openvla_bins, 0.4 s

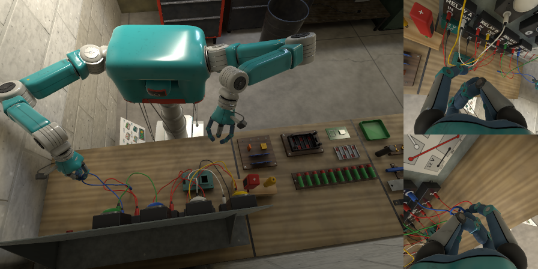R -452 162 776, 3 73 68, -12 -67 73, 0, tips 0 22 80, 5 0 121, 0 -7 98, -5 0 122. L 56 18 727, -19 86 48, -23 44 -87, 0, tips 0 -22 80, 15 0 123, 0 7 98, -15 0 123. Base. Camera 1860, 1 -42 -91

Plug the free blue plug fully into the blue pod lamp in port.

121 133 101 130 128 127 0 128 128 128 128 128 128 128 128 128 128 128 128 128 128 128 128 128 128 0 128 128 128 128 128 128 128 128 128 128 128 128 128 128 128
